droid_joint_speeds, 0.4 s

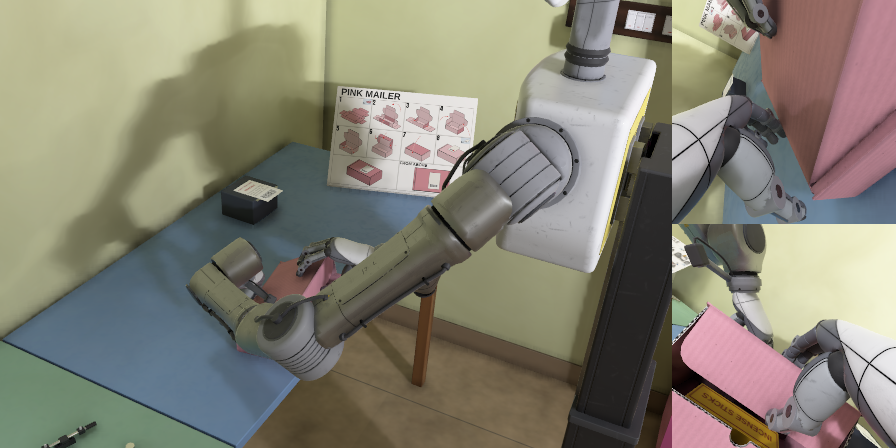R joints 29 31 -88 99 -55 -67 107, 519 3 127, 64 18 -75, 72 21 66, 49, tips 13 17 134, 25 83 136, 7 82 136, -11 79 132. L joints 35 35 -48 71 -106 40 110, 646 111 73, 37 6 -93, -14 99 1, 82, tips 11 -2 134, 25 -100 136, 7 -100 135, -11 -100 131. Torso joints 897. Base. Camera -113 1178 1051, 38 -77 -51, -89 -46 3

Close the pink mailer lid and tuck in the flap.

[-0.06, -0.01, -0.03, -0.08, -0.17, -0.01, 0.13, 0.69, 0.001, 0.003, -0.002, -0.001, -0.007, -0.002, 0.000, -0.007, -0.002, 0.000, 0.000, 0.000, 0.00, 0.00, 0.00, 0.00, 0.00, 0.00, 0.00, 0.21, 0.000, 0.000, 0.000, -0.002, 0.001, -0.003, 0.000, 0.000, 0.000, 0.000, 0.000, 0.000, 0.000, 0.000, 0.000, 0.000]
